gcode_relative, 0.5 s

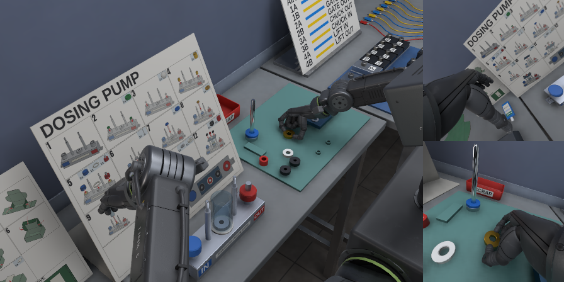R 527 -364 12, 6 43 -90, 99 -15 0, 17, tips 14 18 91, 14 58 92, 6 37 57, -8 34 51, -17 33 46. L 438 277 302, 0 0 -100, -100 0 0, 81, tips 13 10 103, 18 -89 104, 3 -90 105, -11 -90 102, -24 -88 86. Base. Camera -7 587 934, 50 -56 -66, -76 -65 -2

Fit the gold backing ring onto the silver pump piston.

T1 G91 G1 X18.6 Y15.9 Z86.9 A0.0 B0.0 C0.0 S2.5
T1 M100 (middle) 0.0 0.0 -2.6
T1 M100 (ring) 0.0 -0.2 -2.4
T1 M100 (little) -0.4 0.6 -1.9
